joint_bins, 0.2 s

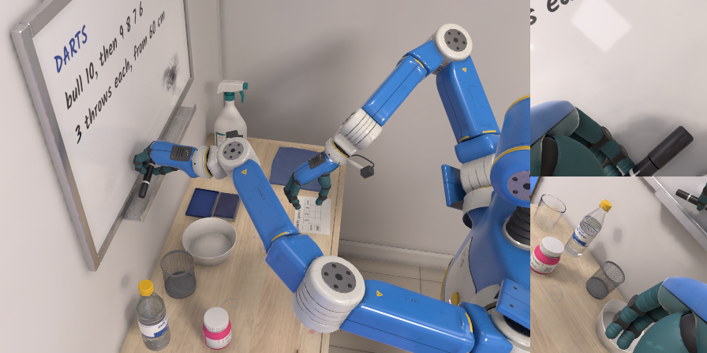R joints 132 80 -114 131 88 -49 59, 485 -131 249, 0 1 -100, 94 35 1, 37, tips 15 21 124, 24 72 125, 6 73 126. L joints 104 33 -77 65 38 -57 90, 816 -11 386, 62 -18 -76, -78 -25 -58, 11, tips 16 -33 124, 21 -59 126, 4 -60 125. Torso joints 528. Base. Camera 394 779 1149, 16 -72 -67, -97 -23 2

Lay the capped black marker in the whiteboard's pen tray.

128 128 128 127 128 128 127 99 128 128 128 128 128 128 128 128 128 128 127 128 126 128 129 127 0 128 128 128 128 128 128 128 128 128 128 128 128 128
